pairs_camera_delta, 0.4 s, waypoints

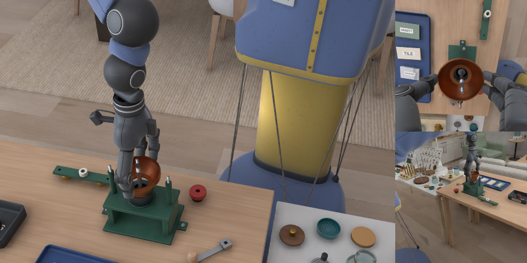R -130 86 1031, 1 74 67, 25 -65 72, 92, tips 0 -60 177, 15 54 178, -15 54 178. Camera 925, 0 -74 -67

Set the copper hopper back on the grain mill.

position x=+0 y=+2 z=+3 rotation rx=-0.1 ry=+0.0 rz=-0.1 grip=-15 thumb thumb_x=+0 thumb_y=+12 thumb_z=+0 index index_x=+0 index_y=-9 index_z=+0 middle middle_x=+0 middle_y=-9 middle_z=+0
